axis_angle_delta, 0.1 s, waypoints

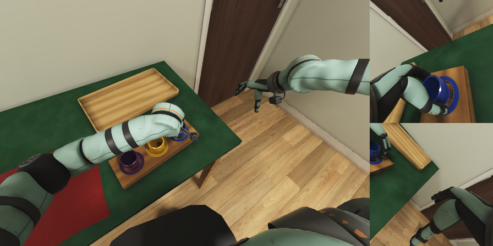R 438 -391 136, 0 0 -100, 97 25 0, 81, tips 13 -10 103, 18 89 104, 3 90 105. L 445 -131 57, 0 0 -100, -86 50 0, 60, tips 12 -2 105, 18 -75 106, 3 -75 106. Base. Camera 148 -29 532, 54 -23 -81, -32 -94 5

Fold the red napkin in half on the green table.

right position: 0.0 -0.1 0.0; rotation: 0.11 0.61 -0.79 0.5
left position: 0.0 0.0 0.0; gripper: 6.7; thumb: 0.0 0.3 0.0; index: 0.0 -0.3 0.0; middle: 0.0 -0.4 0.0
base: 0.0 0.0 0.0
